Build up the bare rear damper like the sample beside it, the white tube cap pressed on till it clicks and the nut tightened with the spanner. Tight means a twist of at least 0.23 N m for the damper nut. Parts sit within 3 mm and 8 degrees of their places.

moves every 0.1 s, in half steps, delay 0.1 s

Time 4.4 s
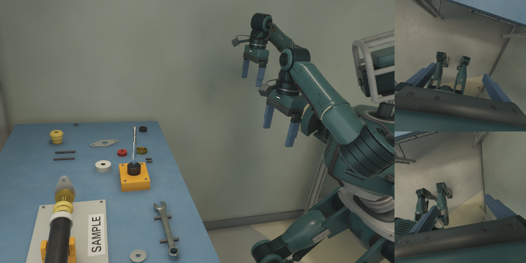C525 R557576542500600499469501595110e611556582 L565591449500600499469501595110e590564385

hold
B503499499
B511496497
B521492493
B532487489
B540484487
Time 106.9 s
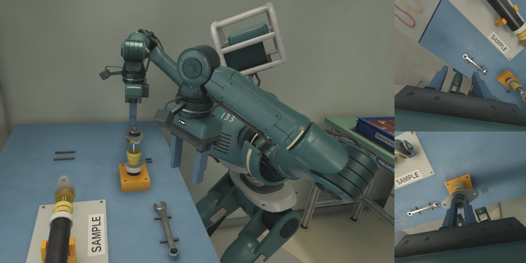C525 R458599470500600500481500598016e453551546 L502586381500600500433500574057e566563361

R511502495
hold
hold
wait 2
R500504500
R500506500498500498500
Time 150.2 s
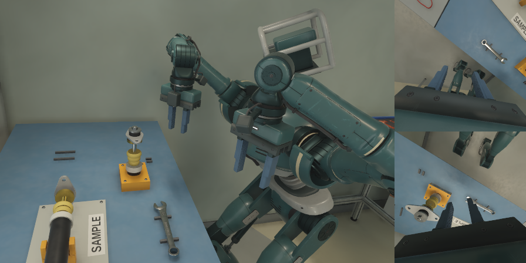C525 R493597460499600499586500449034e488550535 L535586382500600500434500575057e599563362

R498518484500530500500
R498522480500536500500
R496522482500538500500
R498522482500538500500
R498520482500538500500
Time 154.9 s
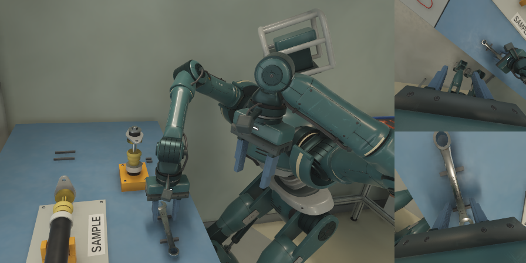C525 R491650420500600500404500473044e499563489 L535586382500600500434500575057e599563362

hold
hold
R500500500
R500500500500500500460
R500500500500500500460
R500500500500500500461
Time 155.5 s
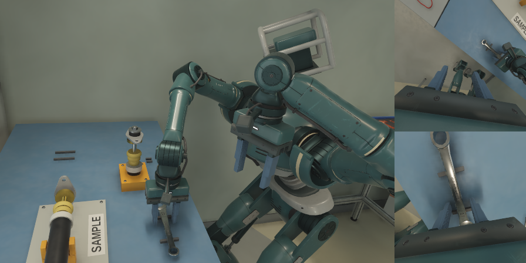C525 R491651420500600500404500473039e498564489 L535586382500600500434500575057e599563362

hold
hold
hold
hold
hold
R498478502
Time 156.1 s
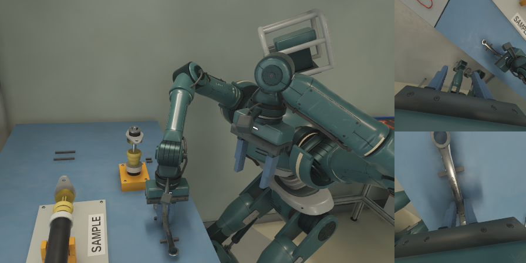C525 R491651420500600500404500473018e498564489 L535586382500600500434500575057e599563362

R496454504500498500500
R491440509500484500500
R488438516500470500500
R484440520500464500500
R482442520500464500500
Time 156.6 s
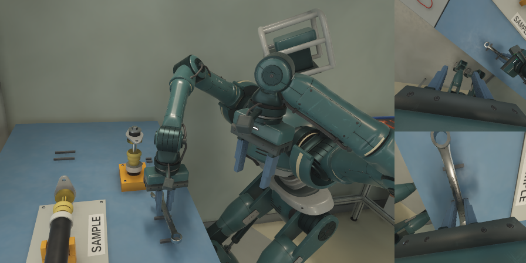C525 R489640422500600500408500462018e498559493 L535586382500600500434500575057e599563362

R480442520500462500500
R480442522502462500500
R483442524502462500500
R482442522500462498500
R481446524500464498500
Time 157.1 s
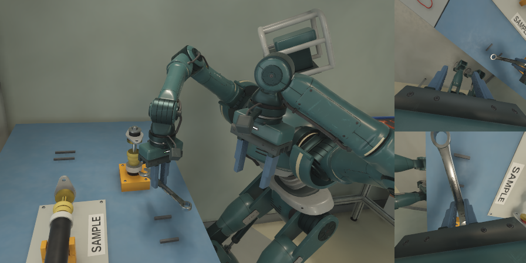C525 R484624428500600500427500432018e495554502 L535586382500600500434500575057e599563362

R481448526500464500500
R483452530500464500500
R486456534500462500500
R486462536500462500500
R486466536502464500500
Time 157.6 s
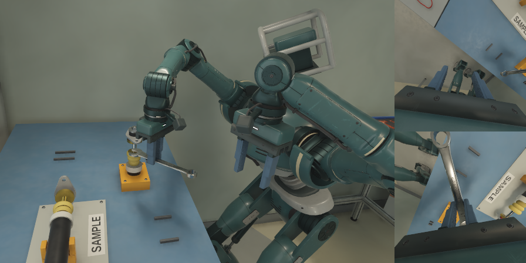C525 R479611436500600500455500411018e493550511 L535586382500600500434500575057e599563362

R488470536502464500500
R492478533500464500500e496490533
R491482531500464500500
R491484531500464500500
R494486533500462500500
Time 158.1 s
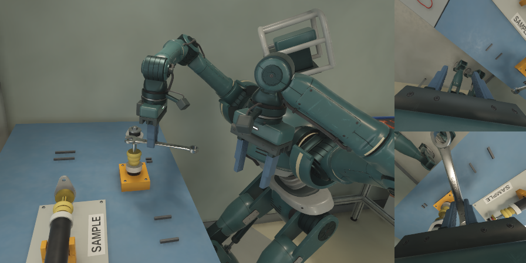C525 R476603446500600500488500401018e491548520 L535586382500600500434500575057e599563362

R494488535500462500500
R494490535502464498500
R494492537502464498500
R494494537500464500500
R494494539500462500500
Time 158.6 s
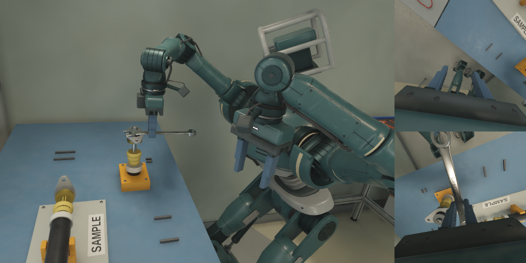C525 R474601455500600500523500403018e489549529 L535586382500600500434500575057e599563362

R495496541500462500500
R497498543500464500500
R497498543500464500500
R497498541502464498500
R496500533502470498500
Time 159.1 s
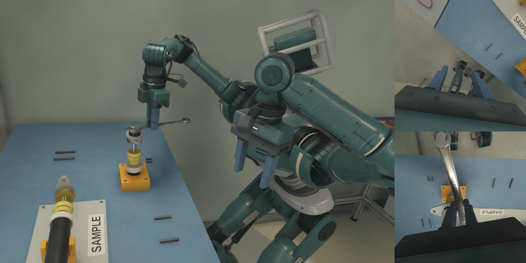C525 R473600466499600500556500417018e487552541 L535586382500600500434500575057e599563362

R497500525500478500500
R500500514500488500500
hold
hold
hold
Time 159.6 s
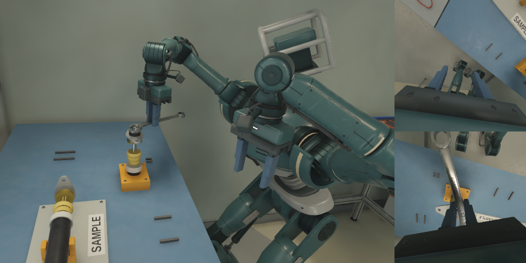C525 R473600472500600500569500428018e486554546 L535586382500600500434500575057e599563362

hold
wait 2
R500500520e506496519
R503502540
R504502552
R504504552500502500500
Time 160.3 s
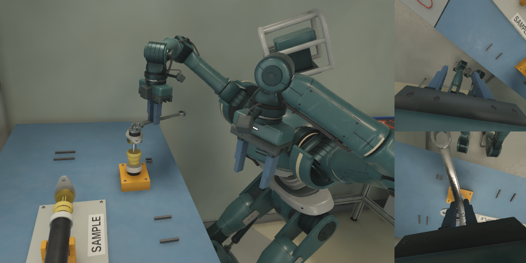C525 R473600478500600500569500428018e487553550 L535586382500600500434500575057e599563362

R503510546
R502514536
R502518520
R501516506
R500510500
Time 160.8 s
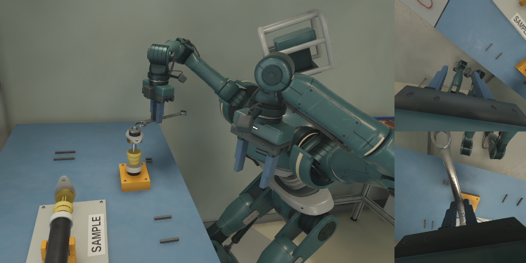C525 R474604487500600500569500427018e488557561 L535586382500600500434500575057e599563362

hold
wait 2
R500498498
R497500494
R495500493
R495500491
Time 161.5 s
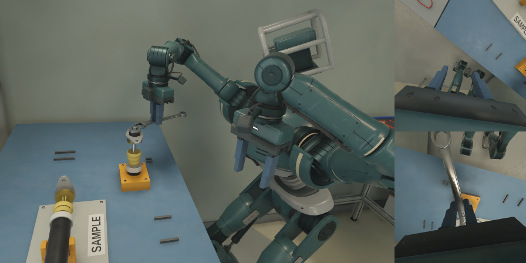C525 R474604486500600500569500427018e487557560 L535586382500600500434500575057e599563362

R495500493
R495500491
R495500491500500500500
R497498490
R497500490
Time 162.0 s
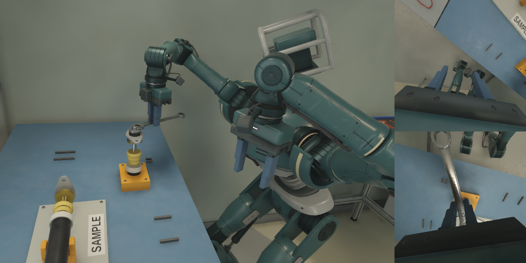C525 R472605484500600500568500427018e487557558 L535586382500600500434500575057e599563362

R494500487
R495500491
hold
hold
hold
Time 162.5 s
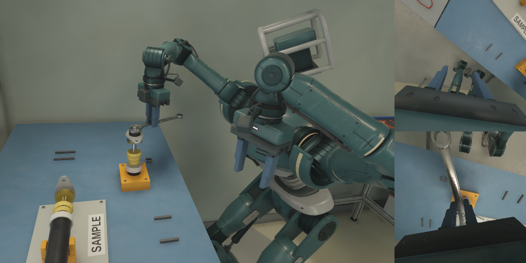C525 R471605482500600500568500427018e486557556 L535586382500600500434500575057e599563362

R507498495500514500500
R513498488500528500500
R515498486502532500500
R512498484500532500500e506482485
R512500484500534500500e508482485
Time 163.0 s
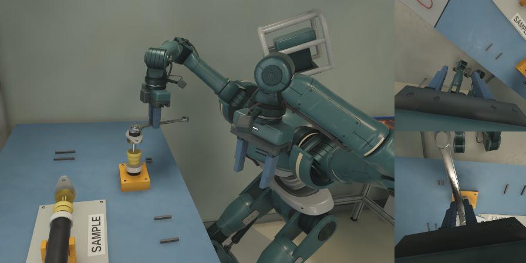C525 R473605479500600500553500415018e487555554 L535586382500600500434500575057e599563362

R510500485500534500500
R510498483500532500500
R508498483500534500500
R508498483500534500500
R506498481502534500500
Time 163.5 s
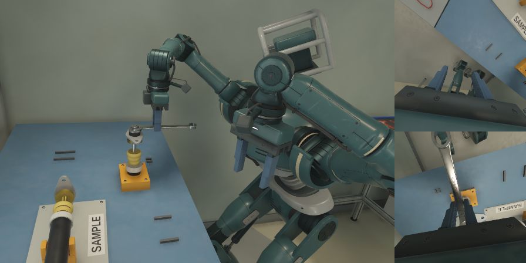C525 R476605475500600500524500403018e488552550 L535586382500600500434500575057e599563362

R504498481502534500500
R504500481500534502500
R502500482500534502500
R500498482502534500500
R500498482502536500500
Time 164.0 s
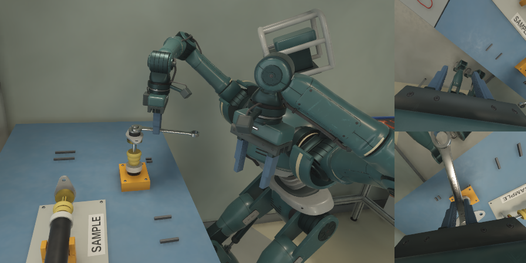C525 R477605469500600500493500400018e489549545 L535586382500600500434500575057e599563362

R498498482500536502500
R496498482500536502500
R496498482500536500500
R494498483500536500500e509486477
R492500483502536502500
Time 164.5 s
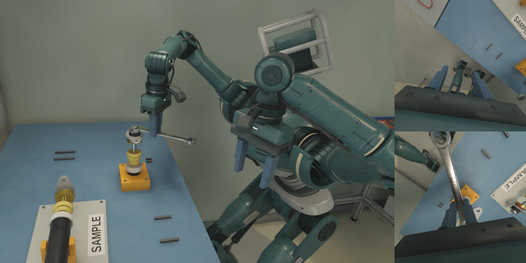C525 R476605464500600500462500407018e490547539 L535586382500600500434500575057e599563362

R492500483502536502500
R490498483502536502500
R490498485500534500500
R490498487500530500500
R493500493500520502500
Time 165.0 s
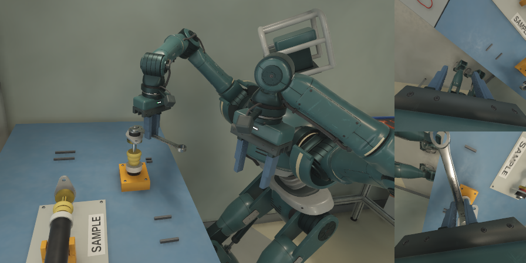C525 R473605459500600500436500423018e492545533 L535586382500600500434500575057e599563362

hold
hold
hold
hold
R494498497500514500500
R489498491500526500500
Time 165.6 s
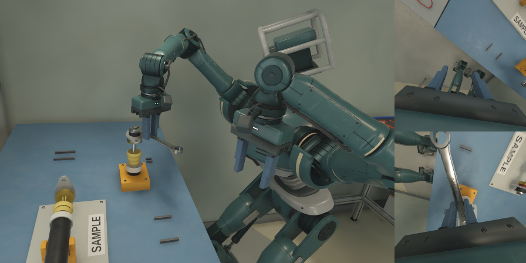C525 R473605458499600500432500427018e492545532 L535586382500600500434500575057e599563362

R484500488502534500500
R484500488502534500500
R483500490502534500500
R483500490500534500500
R485500492500528502500
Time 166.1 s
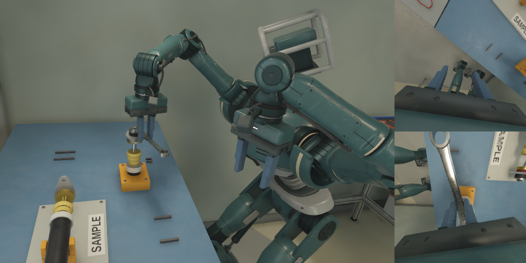C525 R469605455501600500414501449018e493545528 L535586382500600500434500575057e599563362

R487500495502522502500
R483500494502526502500
R481500494500532502500
R479500494500534502500
R477500495500536502500
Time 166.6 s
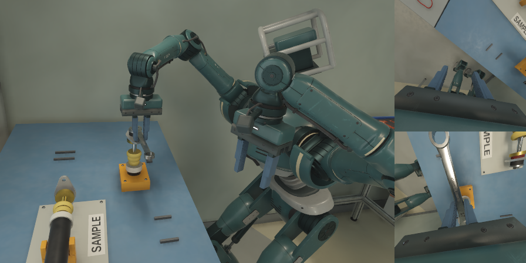C525 R466605453500600501405501469018e493545524 L535586382500600500434500575057e599563362

R477500495500536502500
R479500496500532502500
R486500500
R490500501500510502500
R492500501
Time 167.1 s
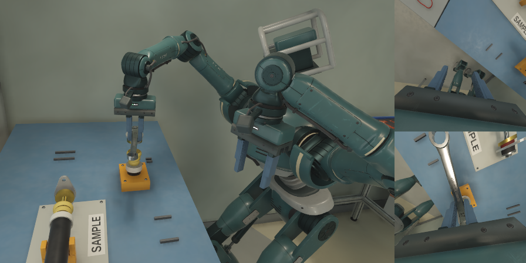C525 R463605452501600501401501489018e493545521 L535586382500600500434500575057e599563362

hold
R494500501
R496500502500502500500
R500500502500498500500
R502500502500494500500
R506500499500492500500
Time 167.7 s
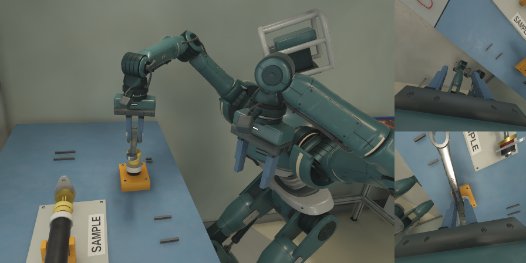C525 R463605452500600501401501488018e493545521 L535586382500600500434500575057e599563362

R509498491
R512496481
R515488474
R519484474
R536498480500498500500
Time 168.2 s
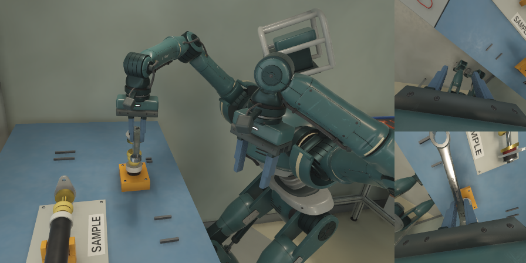C525 R465603448501600501401501485018e494545519 L535586382500600500434500575057e599563362

R557518487500496500500
R571540490498494500500
R577556489498492500500
R570570476500492500500e509500477
R554576460500494500500e507514453
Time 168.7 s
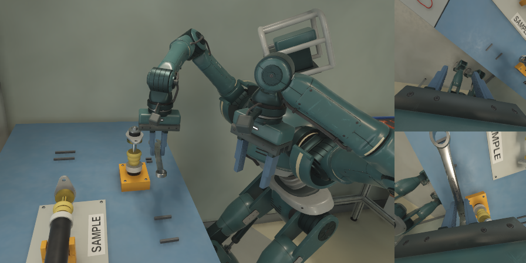C525 R482613444500600500402500480018e497543517 L535586382500600500434500575057e599563362

R534582444500494498500e501532436
R519580433498494498500
R512578428498494500500
R510576430
R506572443498496502500
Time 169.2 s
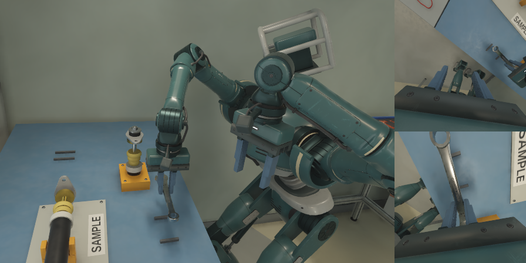C525 R490635427501600501403501475018e497552500 L535586382500600500434500575057e599563362

R504564461
R502552480500498500500
R499540494
R498528500
R498518500498500500526
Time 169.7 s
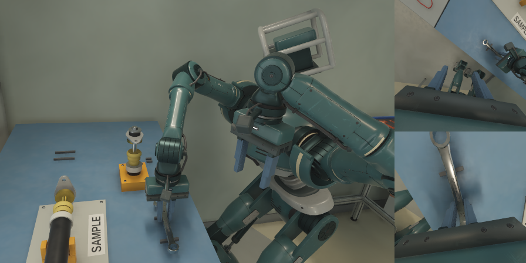C525 R491650420500600501404500473018e498564489 L535586382500600500434500575057e599563362

R500510500
hold
hold
hold
hold
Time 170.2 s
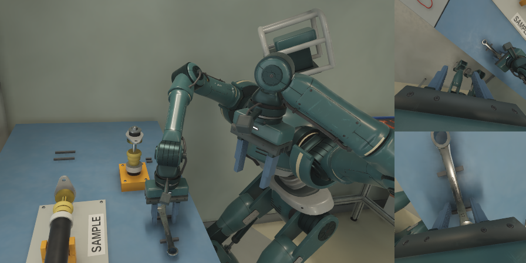C525 R491651420500600500404500473044e497565489 L535586382500600500434500575057e599563362

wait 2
R500480500
R502458500
R508438501
R513426505
R519418506
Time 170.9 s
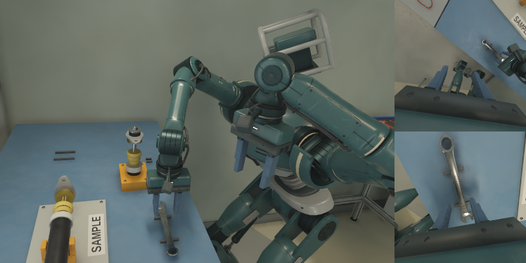C525 R492641420500600500404500473044e498561491 L535586382500600500434500575057e599563362

R525414507
R529414509
R531412509
R529420509
R527426507
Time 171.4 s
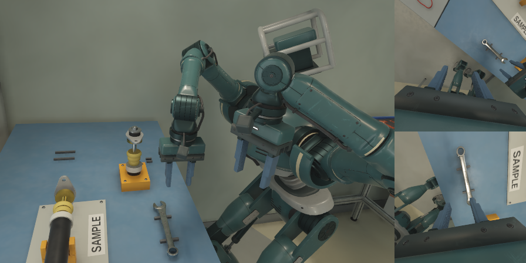C525 R499618423500600500404500473044e504549496 L535586382500600500434500575057e599563362

R521442506
R512462503
R506482501
hold
R500500500
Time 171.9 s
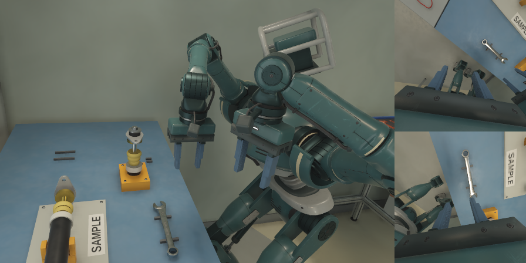C525 R503607424500600500404500473044e507543499 L535586382500600500434500575057e599563362

hold
hold
hold
hold
R498502500
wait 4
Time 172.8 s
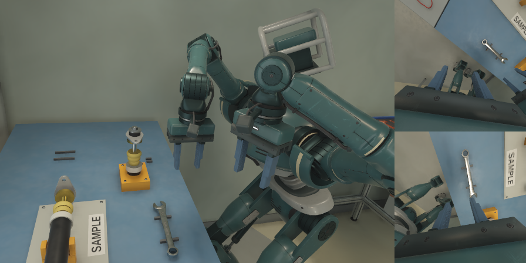C525 R503607424500600500404500473044e507543499 L535586382500600500434500575057e599563362

hold
hold
hold
hold
hold
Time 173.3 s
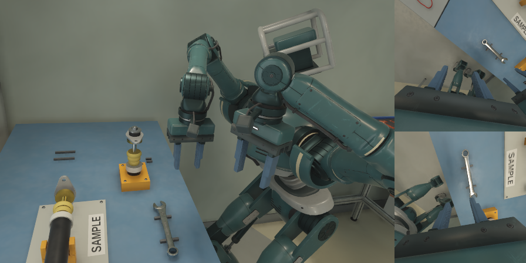C525 R503607424500600500404500473044e507543499 L535586382500600500434500575057e599563362

done
